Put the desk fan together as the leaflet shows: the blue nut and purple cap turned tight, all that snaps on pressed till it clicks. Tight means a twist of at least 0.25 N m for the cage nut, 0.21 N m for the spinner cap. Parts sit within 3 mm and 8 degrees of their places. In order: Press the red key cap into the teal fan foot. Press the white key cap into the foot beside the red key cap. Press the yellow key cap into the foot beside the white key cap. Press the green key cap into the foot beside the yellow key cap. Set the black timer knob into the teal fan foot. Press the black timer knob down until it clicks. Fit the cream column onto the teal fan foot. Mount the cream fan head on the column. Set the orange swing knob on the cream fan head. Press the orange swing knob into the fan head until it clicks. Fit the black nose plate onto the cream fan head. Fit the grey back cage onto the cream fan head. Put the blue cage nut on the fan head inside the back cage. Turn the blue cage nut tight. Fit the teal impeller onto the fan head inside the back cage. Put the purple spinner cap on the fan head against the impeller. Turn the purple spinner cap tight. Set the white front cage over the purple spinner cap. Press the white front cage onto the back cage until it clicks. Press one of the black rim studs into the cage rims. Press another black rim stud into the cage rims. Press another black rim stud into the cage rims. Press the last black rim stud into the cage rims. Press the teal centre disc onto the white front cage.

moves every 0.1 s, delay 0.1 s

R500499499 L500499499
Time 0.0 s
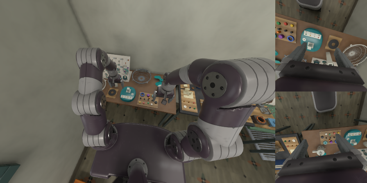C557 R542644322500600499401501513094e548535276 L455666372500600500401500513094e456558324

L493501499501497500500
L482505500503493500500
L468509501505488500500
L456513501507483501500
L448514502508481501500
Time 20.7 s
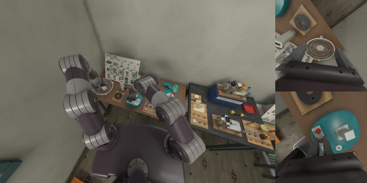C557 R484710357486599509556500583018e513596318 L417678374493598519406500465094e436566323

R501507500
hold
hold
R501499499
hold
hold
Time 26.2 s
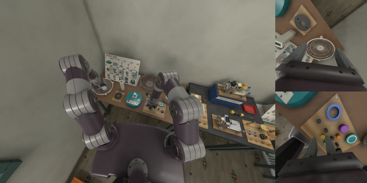C557 R535712338500600500574500567030e538587322 L417678374493598519406500465094e435566323

R501506499
hold
hold
hold
hold
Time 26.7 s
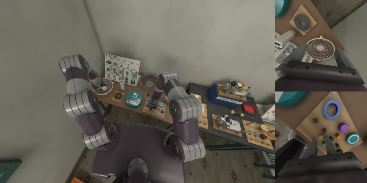C557 R536715338500600500576500566030e539590323 L417678374493598519406500465094e436566323

R501507500
R500514500
R500515499
R501511499
R501506499
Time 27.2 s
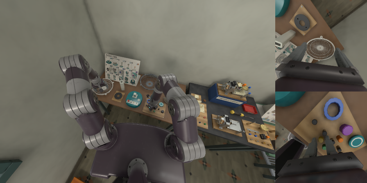C557 R536720338500600500576500565030e539594324 L417678374493598519406500465094e436566323

hold
hold
hold
R501499499500500500470
hold
hold
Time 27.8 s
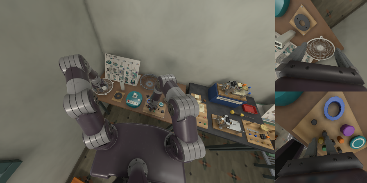C557 R536721338500600500576500565018e539596324 L417678374493598519406500465094e436566323

hold
R500492499
R499478500499500500500
R487469504499498500500
R466470511498494500500
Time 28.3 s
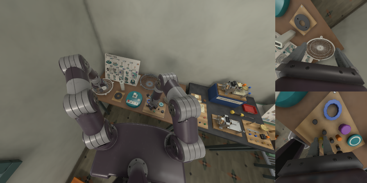C557 R536716338500600499575500566018e539592323 L417678374493598519406500465094e436566323

R449477517498490499500
R442483521500489500500
R440488521501489501500
R440489521501490502500
R444493520501492502500
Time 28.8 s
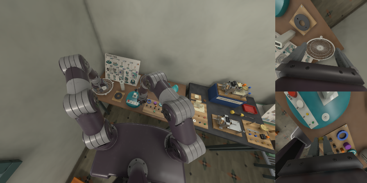C557 R509706348502600499563500578018e523587319 L417678374493598519406500465094e436566323

R452500517501493502500
R466507511501495501500
R484513505
R496512501
R501506499
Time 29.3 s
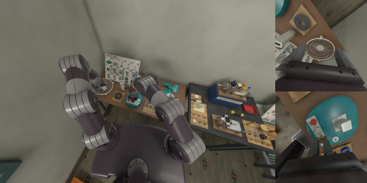C557 R492709355501600500556500583018e513595319 L417678374493598519406500465094e436566323

R501501499
hold
hold
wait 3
R501504499
R502508500
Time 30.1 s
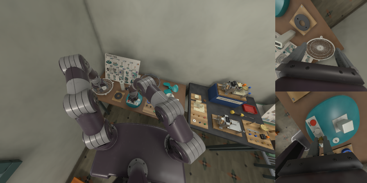C557 R492710355500600500556500583018e513597319 L417678374493598519406500465094e436566323

R502508500
R501506500
hold
hold
R500499499
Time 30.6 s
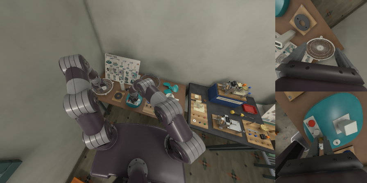C557 R492713355500600500556500583018e513600319 L417678374493598519406500465094e436566323

hold
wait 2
R501502499
R501506499
R501508499
R501508499
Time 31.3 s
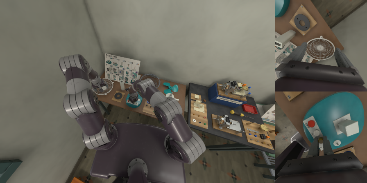C557 R492715356500600500556500583018e512601320 L417678374493598519406500465094e436566323

R500510499
R500511499
hold
R501511499
hold
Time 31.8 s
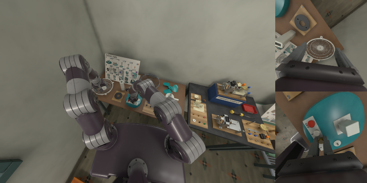C557 R491715357500600500556500583018e512603321 L417678374493598519406500465094e436566324

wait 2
R501505499
R501501499
R501499499
R501497499
R501496499
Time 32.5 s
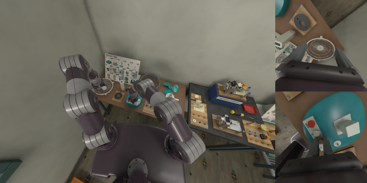C557 R492715355501600500556500583018e512602320 L417678374493598519406500465094e436566323

hold
hold
R501496499500500500512
hold
R501498498
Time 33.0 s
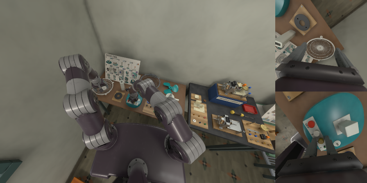C557 R492714356500600500556500583030e513601319 L417678373493598519406500465094e436566323

hold
R501493499
R502481498500499500500
R513475494500497499500
R532479486500494497500
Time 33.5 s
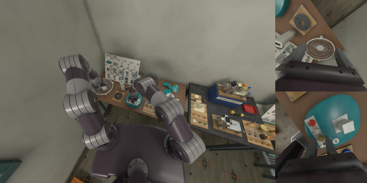C557 R492710355500600500555500583030e513598319 L417678373493598519406500465094e436566323

R548488480500492495500
R554495477499493495500
R556500475497494495500
R556502474496494495500
R556503474495494495500
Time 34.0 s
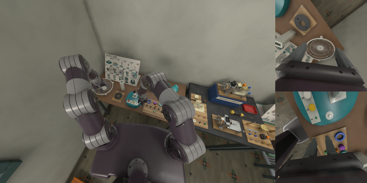C557 R517705345507600499545498589030e522586318 L417678374493598519406500465094e436566323

R555505474495495495500
R549510477496495495500
R538517482498494495500
R526519488499495496500
R514517493
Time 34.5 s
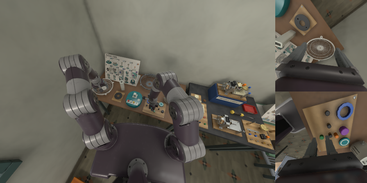C557 R540711334515599494536501593030e535586320 L417678374493598519406500465094e436566323

R506511497
hold
hold
hold
R501500499
hold
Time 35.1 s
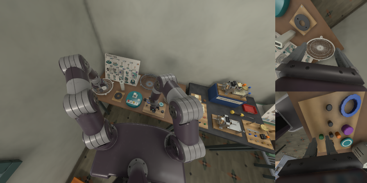C557 R542715333516598494535500594030e536591320 L417678374493598519406500465094e436566323

hold
hold
R502506499
R503513499500499499500
R503515499
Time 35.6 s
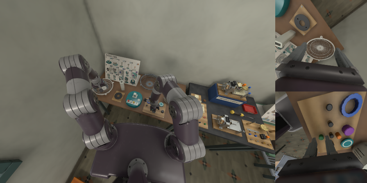C557 R543717333516598494534500594030e536592320 L417678374493598519406500465094e436566323

R503512499
R502506498
hold
hold
hold
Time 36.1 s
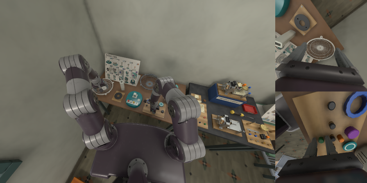C557 R543721333517598494534500594030e537597321 L417678374493598519406500465094e436566323

R501500500501500501470
hold
R501499499500500500500
hold
R500498499
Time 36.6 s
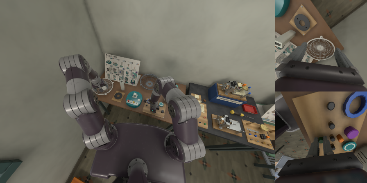C557 R543721333517598494534500594018e537597321 L417678374493598519406500465094e436566323

R500488499
R498477500
R484472506500497501500
R469473512500493501500
R457479517500491501500
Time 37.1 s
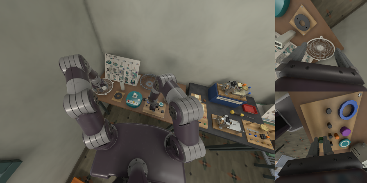C557 R539712335516599495531500595018e535590320 L417678374493598519406500465094e435566323

R452486520500490500500
R450490522500490500500
R450491521500491500500
R450491520499492500500
R453494519499493500500
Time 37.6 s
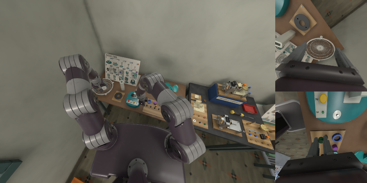C557 R514705346518598497515500599018e520587318 L417678374493598519406500465094e436566323

R461501516500495501500
R472508512501496502500
R486511506
R496511502501499501500
R501507499
